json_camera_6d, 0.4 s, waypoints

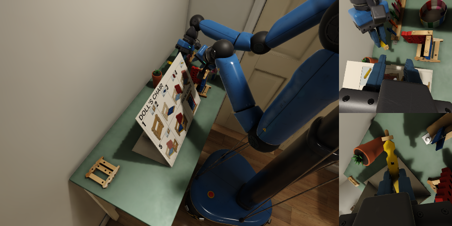R 43 -264 1041, -42 82 39, 70 2 71, 15. L 135 -234 884, -21 -8 97, 75 62 22, 36. Base. Camera 784, 6 -61 -79
{"right": {"position": [0.043, -0.264, 1.041], "rotation": [-0.576, -0.575, 0.581, 0.701, 0.019, 0.713], "gripper": 0.015}, "left": {"position": [0.135, -0.234, 0.884], "rotation": [0.624, -0.778, 0.073, 0.751, 0.623, 0.216], "gripper": 0.036}, "base": [0.000, 0.000, 0.000]}

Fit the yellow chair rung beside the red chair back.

{"right": {"position": [0.088, -0.325, 0.983], "rotation": [-0.373, -0.393, 0.841, 0.693, 0.485, 0.534], "gripper": 0.000}, "left": {"position": [0.131, -0.310, 0.891], "rotation": [0.608, -0.787, 0.101, 0.672, 0.578, 0.463], "gripper": 0.036}, "base": [0.000, 0.000, 0.000]}
